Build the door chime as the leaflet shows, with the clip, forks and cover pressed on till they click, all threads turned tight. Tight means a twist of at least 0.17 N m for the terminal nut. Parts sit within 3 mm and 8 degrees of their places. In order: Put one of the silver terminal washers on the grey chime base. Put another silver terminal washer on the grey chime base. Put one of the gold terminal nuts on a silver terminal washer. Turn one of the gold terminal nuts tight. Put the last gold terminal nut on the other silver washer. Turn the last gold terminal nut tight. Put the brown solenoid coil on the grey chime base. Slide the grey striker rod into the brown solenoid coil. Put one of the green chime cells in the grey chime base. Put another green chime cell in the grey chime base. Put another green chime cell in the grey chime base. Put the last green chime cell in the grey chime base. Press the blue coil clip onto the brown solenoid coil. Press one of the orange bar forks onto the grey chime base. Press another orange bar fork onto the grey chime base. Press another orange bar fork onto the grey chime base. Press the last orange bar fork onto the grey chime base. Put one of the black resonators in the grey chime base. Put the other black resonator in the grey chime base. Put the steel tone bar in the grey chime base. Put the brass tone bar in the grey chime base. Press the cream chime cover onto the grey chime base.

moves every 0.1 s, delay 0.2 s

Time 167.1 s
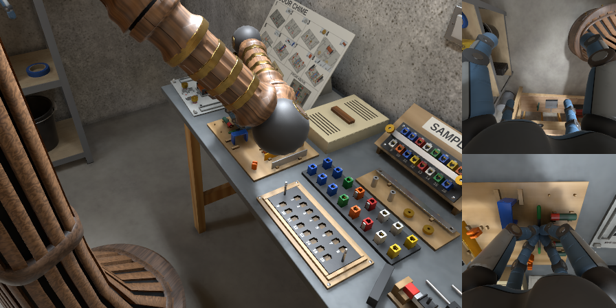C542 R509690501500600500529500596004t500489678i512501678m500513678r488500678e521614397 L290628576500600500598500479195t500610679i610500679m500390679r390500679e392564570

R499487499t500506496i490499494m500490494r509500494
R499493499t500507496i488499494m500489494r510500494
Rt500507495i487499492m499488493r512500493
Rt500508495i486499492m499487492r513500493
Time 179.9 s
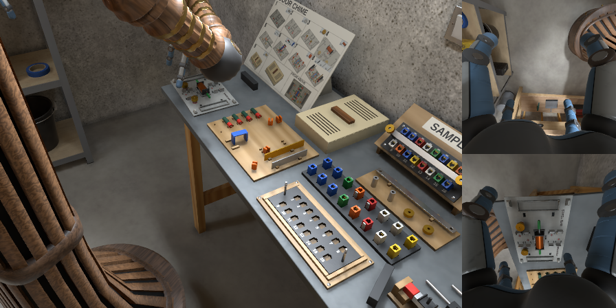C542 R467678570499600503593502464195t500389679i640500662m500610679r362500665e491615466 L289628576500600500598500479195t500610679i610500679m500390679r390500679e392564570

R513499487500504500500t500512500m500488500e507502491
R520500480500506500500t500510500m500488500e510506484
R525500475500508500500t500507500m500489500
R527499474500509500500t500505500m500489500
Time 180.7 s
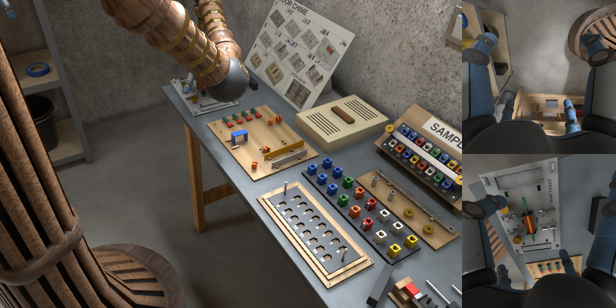C542 R481677556499600504586502449159t500409679i646500658m500587679r357500660e495622451 L289627576500600500598500479195t500610679i610500679m500390679r390500679e392564570

R527499474499512499500t500508500m500489500e501508480
R526500474499512499500t500508500m500488500e500508480
R527500474499511499500t500508500m500488500e500507481
R526500475500511500500t500508500m500488500e499507482
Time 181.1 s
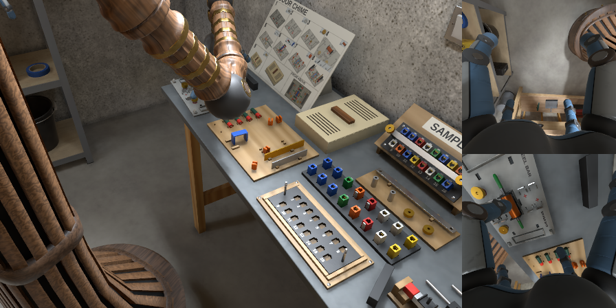C542 R494677544501600503574501433133t500420679i646500658m500572679r357500660e496627438 L289628576500600500598500479195t500610679i610500679m500390679r390500679e392564570

R526499475499511500500t500508500m500488500e499506483
R526499474499510499500t500510500m500488500e499505484
R527500474499509499500t500512500m500487500e499505484
R527501474499509500500t500512500m500487500e498504485
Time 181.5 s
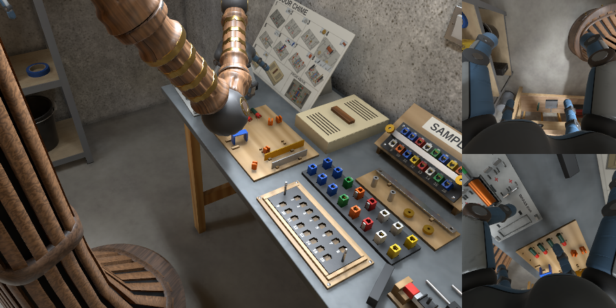C542 R504678534501600503563501423111t500429679i646500658m500559679r357500660e495630431 L289628576500600500598500479195t500610679i610500679m500390679r390500679e392565570

R526502475499508500500t500512500m500487500e498504486
R521505479500506499500t500513500m500489500e498503488
R515508485500505499500t500513500m500494500
R508507491t500513500m500496500
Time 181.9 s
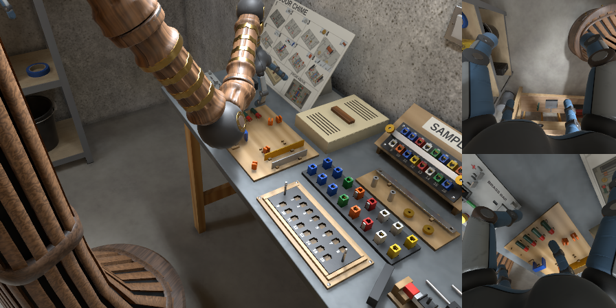C542 R516678522502600502551501414076t500446679i646500658m500542679r357500660e492634421 L289628576500600500598500479195t500610679i610500679m500390679r390500679e392564570

Rt500501499m500496499
Rt500504498i498500502m500491497r499500499
R500499499t500505500i501500500m500500499r497500497
Rt500503501m500503501
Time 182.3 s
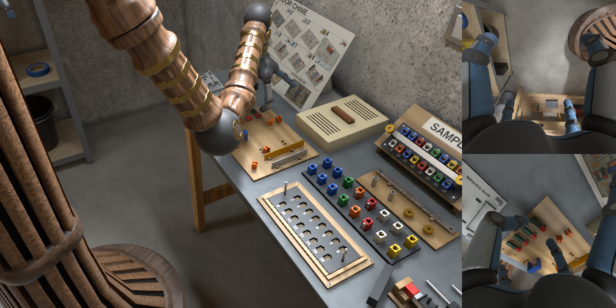C542 R519681519503600502549500413058t500457679i646500658m500535679r357500660e491634420 L289628576500600500598500479195t500610679i610500679m500390679r390500679e392564570

Rt500503501r497500497
Rt500502499i499500501m500496499r498500498
Rt500502500i501500499m500501500r496500496
R500504499i501500499m500501500
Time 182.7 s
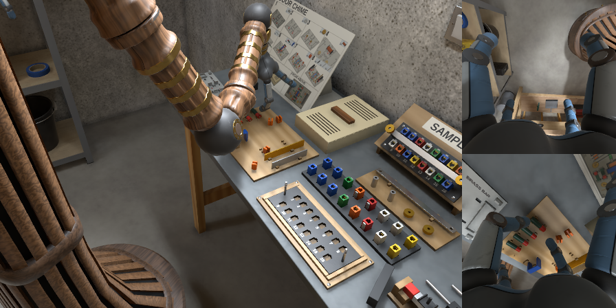C542 R519681519503600502549500413055t500462679i646500658m500536679r357500660e491634420 L289628576500600500598500479195t500610679i610500679m500390679r390500679e392564570

R500510499500501500500
R500514499
R500516500
R499514499
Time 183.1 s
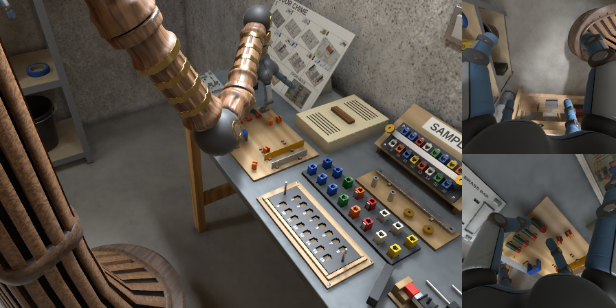C542 R519683519503600502548500412052t500464679i645500659m500536679r358500661e490635420 L289628576500600500598500479195t500610679i610500679m500390679r390500679e392564570

R499510499
R500505498
hold
hold
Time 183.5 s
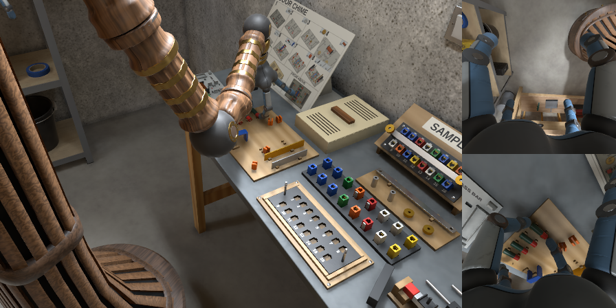C542 R519690520503600501548500412053t500464679i645500659m500536679r358500661e488636419 L289628576500600500598500479195t500610679i610500679m500390679r390500679e392564570

Rt500502500m500499500r496500497
Rt500505500m500496500
Rt500505500
Rt500505500m500495500
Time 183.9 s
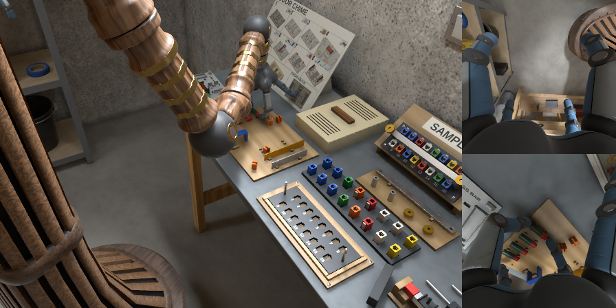C542 R519690519503600502548500412051t500465679i645500659m500535679r356500659e488636419 L289628576500600500598500479195t500610679i610500679m500390679r390500679e392564570

Rt500502499i501500499m500497499r501500500
R500500499t500503498i498500502m500495498r505500504
Ri496500503r508500506
R500498499t500505498i496500503m500494498r506500505
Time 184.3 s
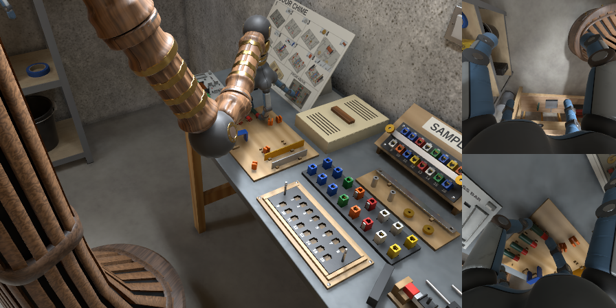C542 R519689520503600502548500412046t500468679i644500659m500533679r356500659e488636419 L289628576500600500598500479195t500610679i610500679m500390679r390500679e392564570

R500495499i497500502r506500505
R500490499r505500504e508496502
R500485498t500504499i503500498r505500504
R500488498
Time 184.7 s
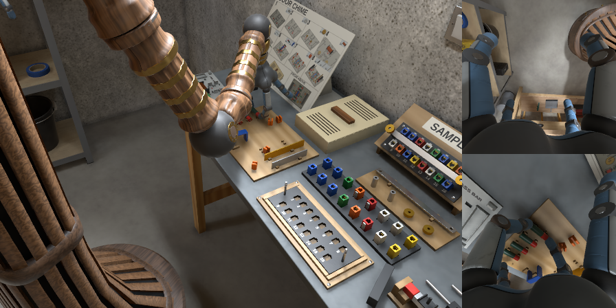C542 R519688520503600502548500412046t500468679i635500667m500533679r363500665e488636419 L289628576500600500598500479195t500610679i610500679m500390679r390500679e392564570

hold
hold
hold
hold
hold
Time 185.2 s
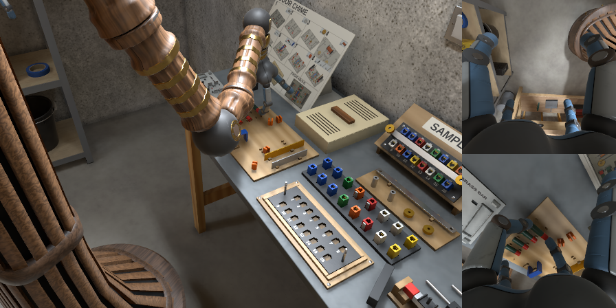C542 R519685520503600502548500412046t500468679i637500665m500533679r367500668e490635419 L289628576500600500598500479195t500610679i610500679m500390679r390500679e392564570

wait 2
R496492504
R490485512500501500500
R480486526
R471492538500501500500e512487534
R465497544500502500500e510484539
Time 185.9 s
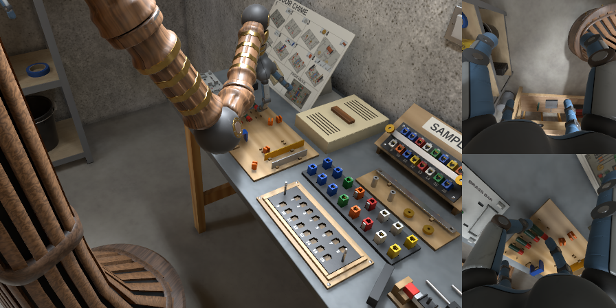C542 R516681524503600502547500412046t500468679i637500665m500534679r367500668e492633425 L289627576500600500598500479195t500610679i610500679m500390679r390500679e392564570

R465498545500502500500e505484542
R464499546501502500500e500483544
R464500545501502500500e497482544
R467503542501502500500e494482542
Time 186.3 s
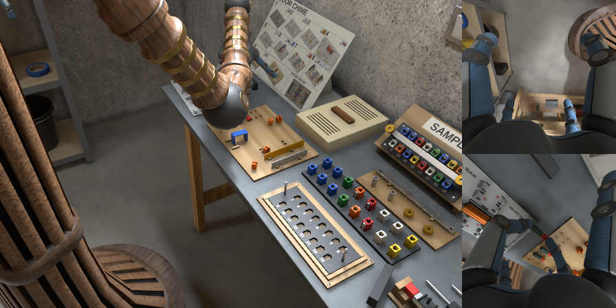C542 R502680544503600500545499411046t500468679i637500665m500534679r367500668e495626443 L289628576500600500598500479195t500610679i610500679m500390679r390500679e392565570

R471508537e491484537
R481513524
R492515510
R499510501502501500500
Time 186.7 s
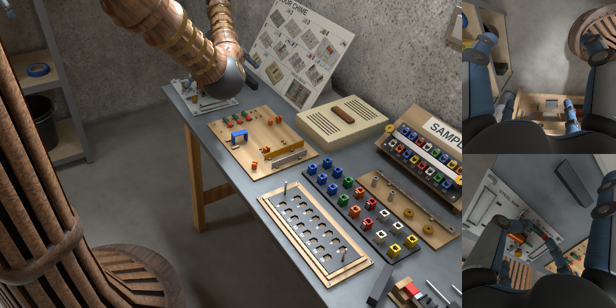C542 R489682560503600499542498409046t500468679i637500665m500534679r367500668e493620457 L289628576500600500598500479195t500610679i610500679m500390679r390500679e392564570

R501504498
hold
R500499499
hold
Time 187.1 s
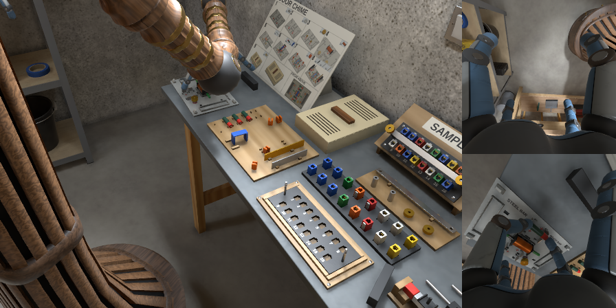C542 R487686563504600500542499409046t500468679i637500665m500533679r367500668e491620458 L289628576500600500598500479195t500610679i610500679m500390679r390500679e392564570

hold
R501500499
R501502499500501501500
R500503499
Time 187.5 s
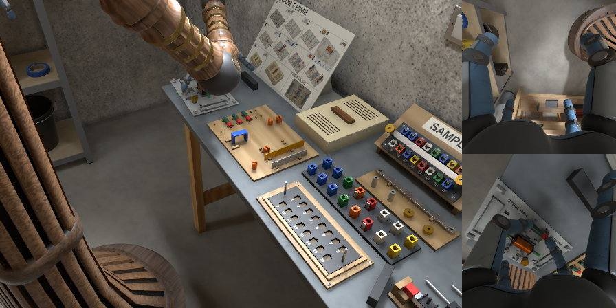C542 R487686564504600501542499409046t500468679i637500665m500533679r367500668e490620459 L289628576500600500598500479195t500610679i610500679m500390679r390500679e392564570

R500504499
hold
hold
hold
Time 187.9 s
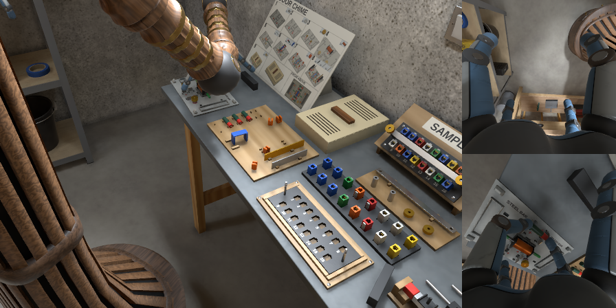C542 R487688564503600501541499409046t500469679i637500665m500534679r367500668e490620459 L289628576500600500598500479195t500610679i610500679m500390679r390500679e392564570

Rt500503499m500495498
Rt500501500i501500500m500498500
Rt500499500m500501500
Rt500499500m500501500
Rt500498500m500502500
Rt500497500i499500501m500503500
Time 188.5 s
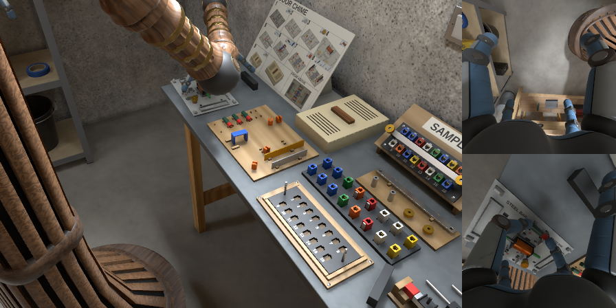C542 R487688564503600500541499409047t500468680i637500665m500534680r367500668e490620459 L289628576500600500598500479195t500610679i610500679m500390679r390500679e392564570

hold
Ri503500497m500500499r494500496
Ri506500495r491500493
R500497498i507500494r491500492
